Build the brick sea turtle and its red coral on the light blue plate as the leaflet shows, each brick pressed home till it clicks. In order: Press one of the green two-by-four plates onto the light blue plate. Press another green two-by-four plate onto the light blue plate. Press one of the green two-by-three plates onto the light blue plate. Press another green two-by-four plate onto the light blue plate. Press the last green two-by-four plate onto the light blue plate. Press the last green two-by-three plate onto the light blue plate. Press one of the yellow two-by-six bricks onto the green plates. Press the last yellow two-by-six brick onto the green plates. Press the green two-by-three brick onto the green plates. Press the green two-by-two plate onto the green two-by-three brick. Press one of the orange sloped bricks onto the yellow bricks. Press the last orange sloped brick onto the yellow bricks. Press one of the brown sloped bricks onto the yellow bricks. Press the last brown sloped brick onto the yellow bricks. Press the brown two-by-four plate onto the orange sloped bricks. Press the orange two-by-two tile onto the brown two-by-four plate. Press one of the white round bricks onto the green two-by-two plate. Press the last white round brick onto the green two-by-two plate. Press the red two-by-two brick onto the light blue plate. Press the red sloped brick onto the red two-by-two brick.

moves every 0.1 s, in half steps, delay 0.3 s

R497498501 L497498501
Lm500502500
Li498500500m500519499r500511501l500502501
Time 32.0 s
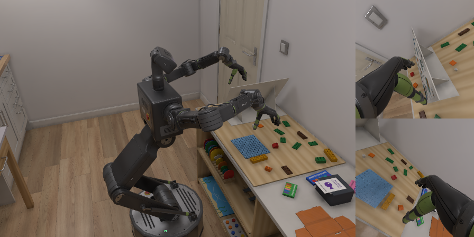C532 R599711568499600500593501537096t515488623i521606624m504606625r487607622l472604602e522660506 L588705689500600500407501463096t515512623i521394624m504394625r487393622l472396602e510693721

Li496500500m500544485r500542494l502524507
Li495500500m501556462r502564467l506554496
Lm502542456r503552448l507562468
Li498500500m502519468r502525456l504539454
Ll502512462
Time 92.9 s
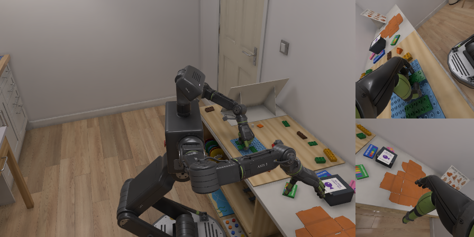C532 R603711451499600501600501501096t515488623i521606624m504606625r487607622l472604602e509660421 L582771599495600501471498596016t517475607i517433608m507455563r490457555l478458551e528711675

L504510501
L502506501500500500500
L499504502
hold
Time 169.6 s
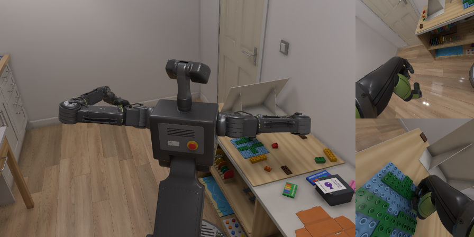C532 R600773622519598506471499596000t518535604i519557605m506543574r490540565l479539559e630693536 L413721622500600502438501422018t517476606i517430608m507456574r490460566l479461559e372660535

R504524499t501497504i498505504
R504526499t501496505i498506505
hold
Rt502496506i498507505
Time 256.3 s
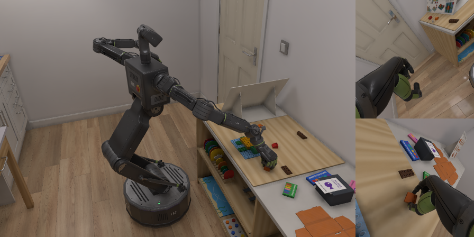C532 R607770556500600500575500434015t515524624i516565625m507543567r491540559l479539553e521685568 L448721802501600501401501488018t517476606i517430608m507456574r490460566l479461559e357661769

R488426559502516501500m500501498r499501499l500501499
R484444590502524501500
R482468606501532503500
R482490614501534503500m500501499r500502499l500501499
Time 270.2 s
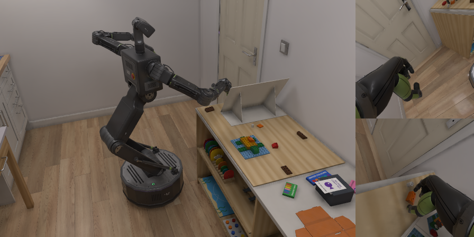C532 R592770736516598487563500578028t515517624i515577625m507543574r490541566l479539559e532715657 L435721850501600501401501489018t517476606i517430608m507456574r490460566l479461559e344661817

Rt500504500i500495500
Rt500504500i500495500
Rt500501500i500497500
Rt501506498i501493498m500500499
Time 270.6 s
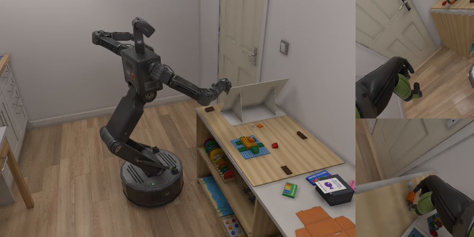C532 R592770736516598487563500578018t515524624i515570625m507543574r490541566l479539559e532715657 L435721850501600501401501489018t517476606i517430608m507456574r490460566l479461559e344661817

Rt501513496i502487496m500500497r500500497l500500497
Rt502519495i503482495l501500497
Ri502483495m500500497r500500497
Rm500500497r500500497l501501498
Rm500500497l501501498
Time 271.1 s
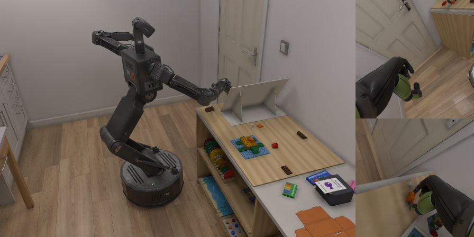C532 R592770736516598487563500578015t515526624i516567625m507544572r490541564l478539558e532715657 L435721850501600501401501489018t517476606i517430608m507456574r490460566l479461559e344661817

Rm500500497r500500497l500500498
Rm500500497r500500497l500500498
R501476498
R501436498t501517495m500500497r500501497l500501498e510470491
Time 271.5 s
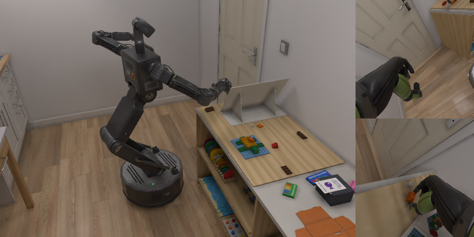C532 R592770736516598487563500578014t515526624i515567625m507544568r490541560l479540555e532715657 L435721850501600501401501489018t517476606i517430608m507456574r490460566l479461559e344661817

R502400501e515456488
R503380499
R501372498m500501498r499501499l500501499
R501366498
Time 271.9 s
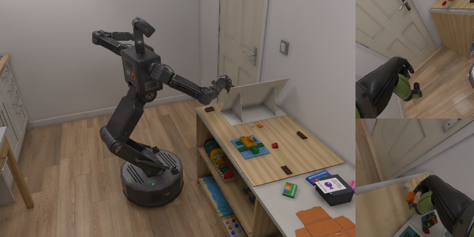C532 R592758736517598487563500578014t515526624i515567625m507544565r490541557l479541552e534709656 L436721850501600501401501489018t517476606i517430608m507456574r490460566l479461559e344661817

R499370497
R500368494
R500372481502504501500e511448504
R502376465502512501500e508444496
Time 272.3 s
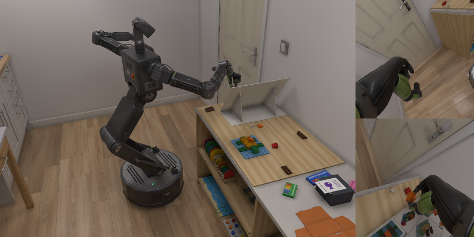C532 R592731736517598487562500578015t515526624i515567625m507545563r490542556l478542551e537700656 L435721850501600501401501489018t517476606i517430608m507456574r490460566l479461559e344661817

R501386443500524500500
R500398422499534502500
R499416404500540500500
R500434390498544499500
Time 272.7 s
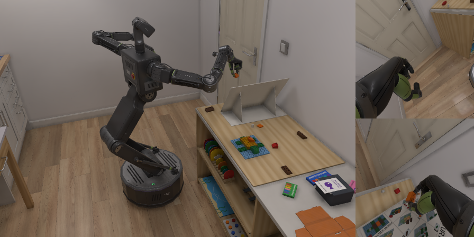C532 R592705729515598486569500572015t515526624i515567625m507545563r490542556l478542551e539689655 L436721850501600501401501489018t517476606i517430608m507456574r490460566l479461559e344660817

R501450382498548499500
R501464375500552500500
R500476373500556500500
R500486373497558501500
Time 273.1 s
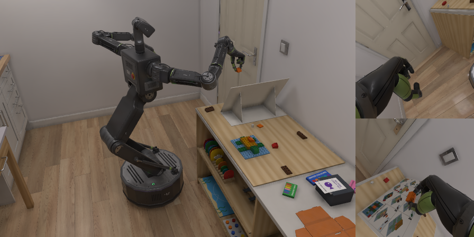C532 R591690706510598481589499546015t515526624i515567625m507545563r490542556l478542551e535683646 L435721850501600501401501489018t517476606i517430608m507456574r490460566l479461559e344660817

R500492371497558501500e469488455
R501496369497560501500e469492455
R500502371498560499500e471494462
R500508373497560501500
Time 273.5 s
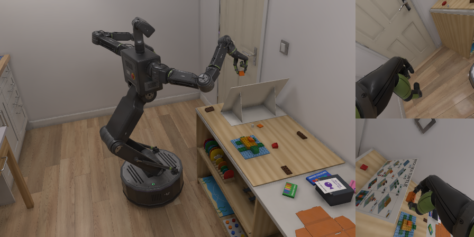C532 R591687679501598479600500506015t515526624i515567625m507545563r490542556l478542551e529681635 L435721850501600501401501489018t517476606i517430608m507456574r490460566l479461559e344661817

R500518371497560501500
R501528375497558501500
R501544380496558501500
R501560388496558499500
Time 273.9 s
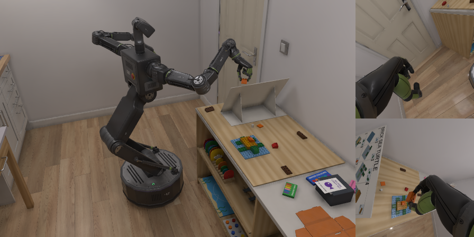C532 R590689651491598480592500462015t515526624i515567625m507545563r490542556l478542551e522680627 L435721850501600501401501489018t517476606i517430608m507456574r490460566l479461559e344661817

R501576399498556499500
R499590411498552499500
R500602428497548501500
R499612441497546501500
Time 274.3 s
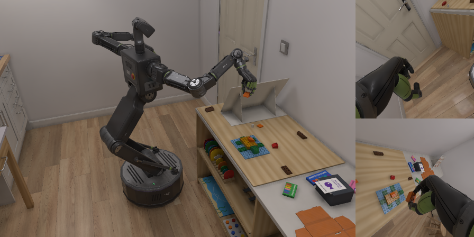C532 R590701627483597484568500427015t515526624i515567625m507545563r490542556l478542551e517682622 L435721849501600501401501489018t517476606i517430608m507456574r490460566l479461559e344661817

R500618456500542500500
R500622468500538500500
R499618478498528499500
R498614487e511518510
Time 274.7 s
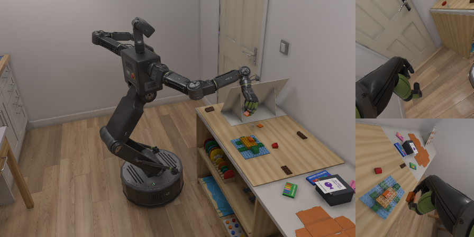C532 R590725613478597491539500408015t515526624i515567625m507545563r490542556l478542551e517685622 L435721849501600501401501489018t517476606i517430608m507456574r490460566l479461559e344661817

R498594493t500517495r500501499l500500499e506518508
R499566497e506514506
R498540499500500500500e504510506
R501514503
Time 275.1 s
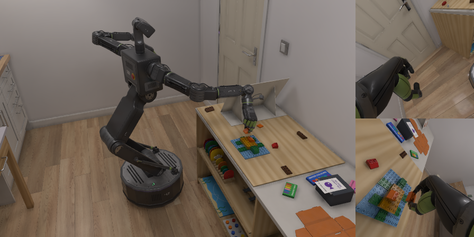C532 R590749610476597493527499404015t515526624i515567625m507545563r490542556l478542551e519691625 L435721849501600501401501489018t517476606i517430608m507456574r490460566l479461559e344661817

R499500502
hold
hold
hold
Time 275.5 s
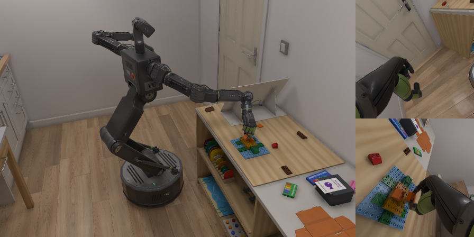C532 R590755610476597493526500404015t514526624i515567625m507545563r490543556l478542551e520692626 L435721849501600501401501489018t517476606i517430608m507456574r490460566l479461559e344660817

hold
R501498504
hold
hold
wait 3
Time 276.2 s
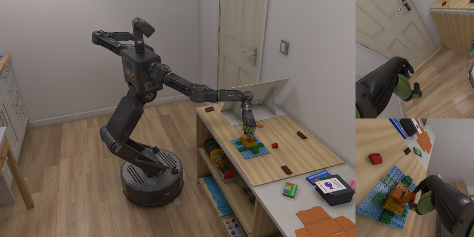C532 R590755610476597493527500404015t514526624i515567625m507545563r490543556l478542551e520692626 L435721849501600501401501489018t517476606i517430608m507456574r490460566l479461559e344660817

hold
R499516502501502496500
R501532504503502492500
R501530504
R503516503
R504508501
R504506501
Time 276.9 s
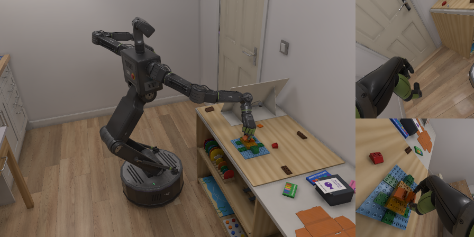C532 R590760610479598494526500403015t514526624i515567625m507545563r490543556l478542551e520693626 L435721849501600501401501489018t517476606i517430608m507456574r490460566l479461559e344660817

R502504501t503517495
hold
hold
hold
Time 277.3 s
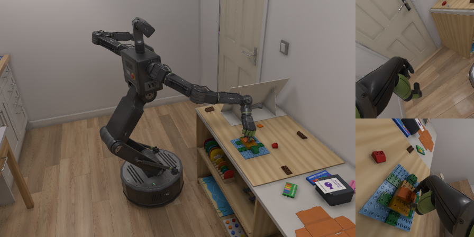C532 R591762611480598494526500403015t514526624i515567625m507545563r490543556l478542551e520694627 L435721849501600501401501489018t517476606i517430608m507456574r490460566l479461559e344660817

hold
R499500502
R499502502
hold
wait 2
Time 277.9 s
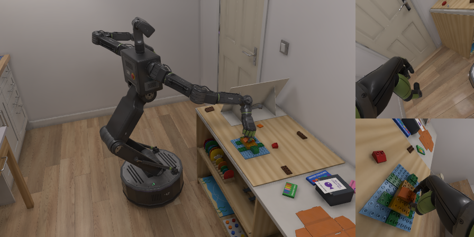C532 R591762611480598494526500403015t514526624i515567625m507545563r490543556l478542551e520694626 L435721849501600501401501489018t517476606i517430608m507456574r490460566l479461559e344660817

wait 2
R499504502t503527491i504473490r500500501l501500501
R499510502t505536485i507465484
R499512502
R500514500t505537484i507464483r500500499
R500516500
R500514500l500500499
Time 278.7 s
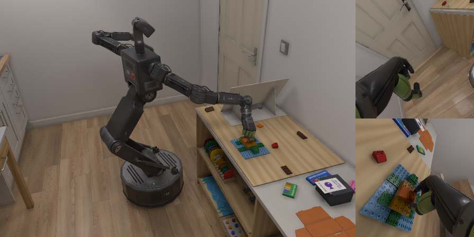C532 R591762611480598494526500403014t514527624i515567625m507545563r490543557l478542551e521694627 L435721850501600501401501489018t517476606i517430608m507456574r490460566l479461559e344660817

R500516500
R500518500
hold
R500520500
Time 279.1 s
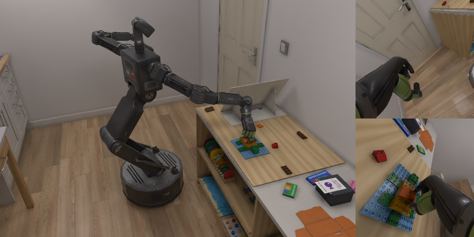C532 R591763611480598494525499403013t514528624i515567625m507545563r490543556l478542551e521695627 L435721850501600501401501489018t517476606i517430608m507456574r490460566l479461559e344660817

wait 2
R500508500t502519494i503480494
R500498500t500499500i500499500
R500498500t500498500i500502500
R500490500t500496500i500504500
R499456502t500490500i500510500m500499503r500499502l500499501
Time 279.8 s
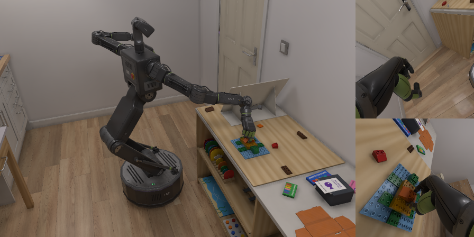C532 R591763611480598494526499403014t514527624i515568625m507545563r490543556l478542551e521695627 L435721850501600501401501489018t517476606i517430608m507456574r490460566l479461559e344660817

R499416502t501476500i500523500m500499506r500498506l501498505
R499390502t501477500r500499504l500499504
R496382505t501485500m499500506r500499503l501498504
R482392528500492500500m499500506r500499505l501499504
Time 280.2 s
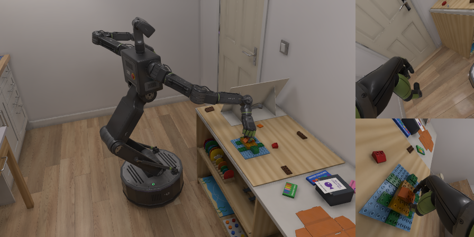C532 R591757611479598494526500403025t514520624i515575625m507544564r490542557l478541551e519692625 L436721849501600501401501489018t517476606i517430608m507456574r490460566l479461559e344660817

R464410555501482498500l501499504
R447440581501472496500r500500504l500501503
R434470598503464497500r500500502l500500501
R429492602503460497500l500500501
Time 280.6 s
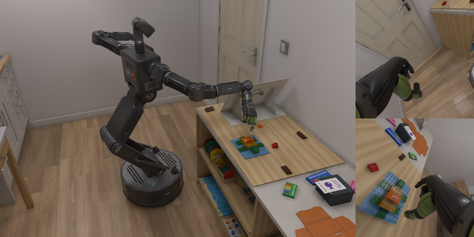C532 R588734614481598493530500405053t515500624i515593625m506543572r490540563l479539557e515685620 L436721849501600501401501489018t517476606i517430608m507456574r490460566l479461559e344660817

R428498604505458498500
R429502607505454498500
R430502609507452498500
R434502611507450498500
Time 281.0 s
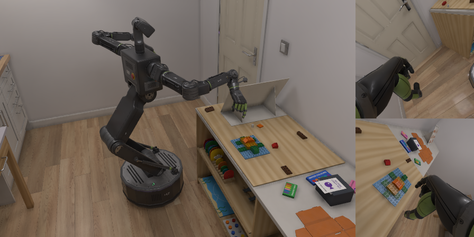C532 R574728634487599490554498416053t515500624i515593625m506543574r490540566l479539559e505679613 L435721849501600501401501489018t517476606i517430608m507456574r490460566l479461559e344660817

R440500613507446498500
R447502617507444498500
R453504619509444499500
R460506622508444501500
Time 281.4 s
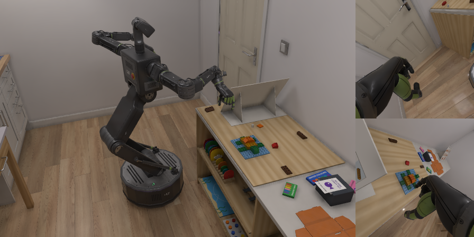C532 R560728656493599489580499440053t515500624i515593625m506543574r490540566l478539559e503678612 L435721849501600501401501489018t517476606i517430608m507456574r490460566l479461559e344660817

R468508622508446501500
R475518621508448501500e560534546
R481528616506450500500e557536549
R487540612506452500500e553540554
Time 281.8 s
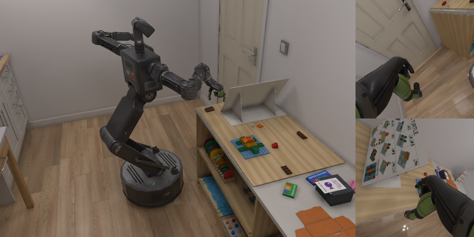C532 R551728681499600492597499477053t515500624i515593625m506543574r490540566l478539559e511683617 L435721849501600501401501489018t517476606i517430608m507456574r490460566l479461559e344660817

R491558605508454503500
R496578590506460502500
R500592572506464502500
R502598549504472499500
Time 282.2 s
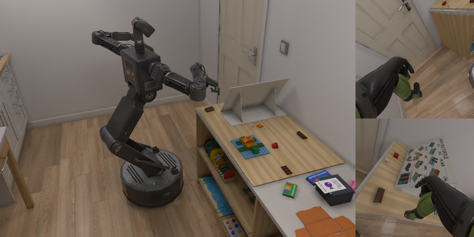C532 R547735706501600496599500514053t515500624i515593625m506543574r490540566l478539559e523692629 L435721850501600501401501489018t517476606i517430608m507456574r490460566l479461559e344660817

R503594527504482499500
R502576511
R501552503
R500528500500500500500
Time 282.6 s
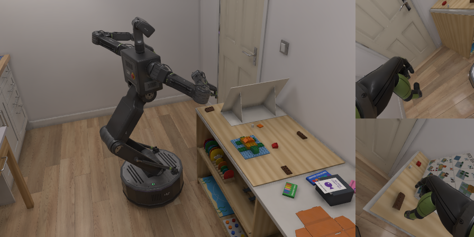C532 R547755720500600499593500537053t515500624i515593625m506543574r490540566l479539559e525702635 L435721850501600501401501489018t517476606i517430608m507456574r490460566l479461559e344660817

hold
hold
hold
hold
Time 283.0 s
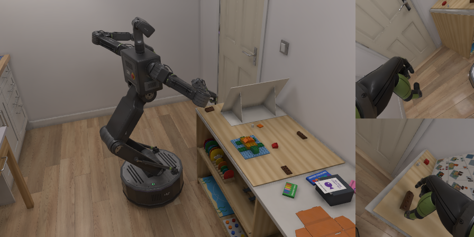C532 R547764722500600500592500539053t515500624i515593625m506543574r490540566l479539559e525705635 L435721850501600501401501489018t517476606i517430608m507456574r490460566l479461559e344660817

hold
R503500497
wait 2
R501500498
hold
R501502498
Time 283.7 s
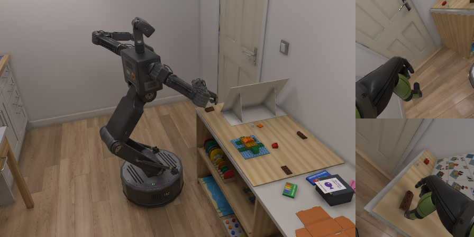C532 R548764721500600500592500539053t515500624i515593625m506543574r490540566l479539559e525705635 L435721850501600501401501489018t517476606i517430608m507456574r490460566l479461559e344660817

R494514498
R491530497
R494532498
R498524499500498500500e501502503
R500512500
hold
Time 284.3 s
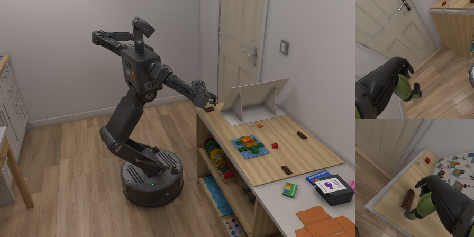C532 R546769721500600500592500539053t515500624i515593625m506543574r490540566l479539559e524707635 L435721850501600501401501489018t517476606i517430608m507456574r490460566l479461559e344660817

hold
hold
Rt500506500i500494500
hold
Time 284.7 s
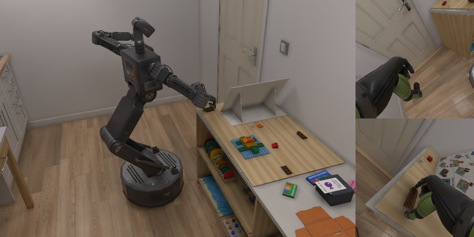C532 R546771721500600500592500539053t515500624i515593625m506543574r490540566l479539559e524706635 L435721850501600501401501489018t517476606i517430608m507456574r490460566l479461559e344660817

Rt500506500i500494500
Rt500506500i500494500
Rt500505500i500494500
Rt500505500i500494500
hold
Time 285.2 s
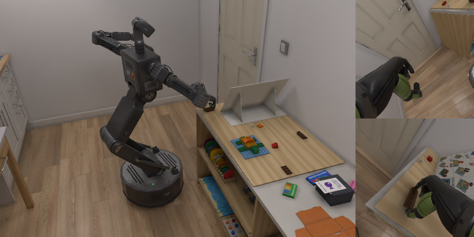C532 R546771721500600500592500539043t515507624i515585625m506543574r490540566l479539559e524706635 L435721850501600501401501489018t517476606i517430608m507456574r490460566l479461559e344660817

Rt501511500i501489500m500500498r500501498l500501498
Rt501519499i502482499m500500497r500500497l501500497
Rt501520498i502481498l501501497
Rt501521498m500500497r500500497l501501497
R500500500i501481497m500500497r500500497
Rm500500497l500500498
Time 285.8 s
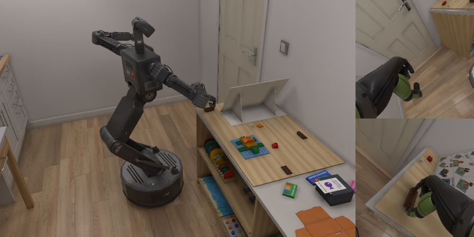C532 R546771721500600500592500539039t515509624i515582626m506544571r490540563l479539557e524706635 L435721850501600501401501489018t517476606i517430608m507456574r490460566l479461559e344660817

Rm501500497r500500497l500500498
hold
R501484498m500500497r500501497l500501498
R501456498
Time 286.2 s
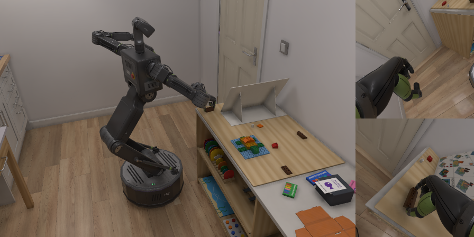C532 R546771721500600500592500539039t515509624i515582625m506544568r490540560l479540554e524706635 L435721850501600501401501489018t517476606i517430608m507456574r490460566l479461559e344660817

R498426495500490500500m500500497l500501498
R490406486500470500500m500501498r499501499
R483406475500450500500
R474424464500436500500
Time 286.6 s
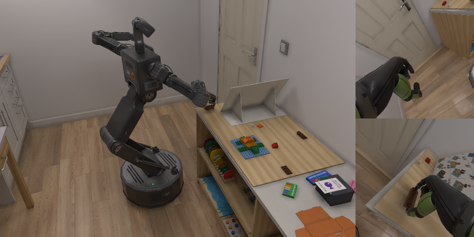C532 R546762720500600500591500542039t515509624i515582625m506544565r490541557l478541552e524702633 L435721850501600501401501489018t517476606i517430608m507456574r490460566l479461559e344660817

R469448455500430500500m500501499r500501499
R468470453500430500500
R466484452500432500500
R466494452500434500500
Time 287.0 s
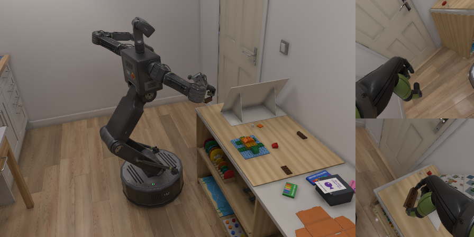C532 R540746713500600499565500576039t515509624i515582625m506545563r490542557l478541551e514687620 L435721850501600501401501489018t517476606i517430608m507456574r490460566l479461559e344660817

R466500450499436502500
R465502448499436502500
R461504446499436502500
R465512454500444500500e475492487
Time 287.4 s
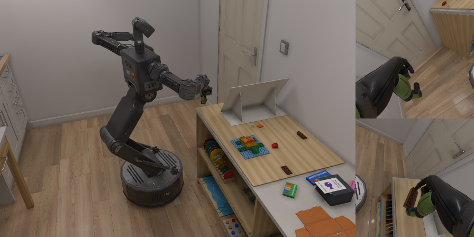C532 R532744703501600499521501598040t515509624i515582625m506545562r490542556l478541551e502678612 L435721850501600501401501489018t517476606i517430608m507456574r490460566l479461559e344660817

R472520465502458501500
R486516480499476502500
R496508492
hold
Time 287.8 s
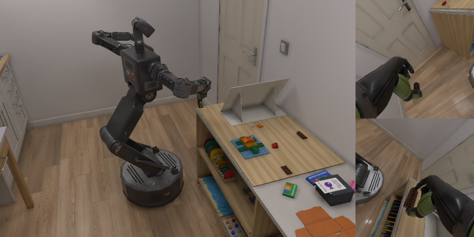C532 R525746693501600501482499598040t515509624i515582625m506545562r490542556l478541551e497675609 L435721849501600501401501489018t517476606i517430608m507456574r490460566l479461559e344661817

hold
hold
hold
hold
hold
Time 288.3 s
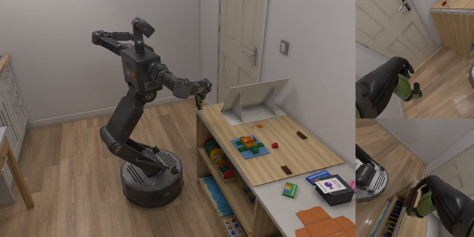C532 R524747692500600500478500598040t515509624i515582625m506545562r490542556l478541551e497675609 L435721850501600501401501489018t517476606i517430608m507456574r490460566l479461559e344661817

R501500503
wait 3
B499498501
B497493504
B494486510
B491477516
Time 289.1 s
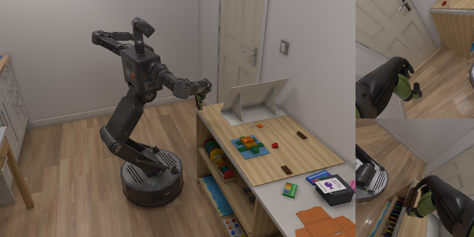C532 R524747693500600500478500598040t515509624i515582625m506545562r490542556l478541551e497676609 L435721850501600501401501489018t517476606i517430608m507456574r490460566l479461559e344661816

B488468521
B485461526
B482455530
R501500498 B480449534
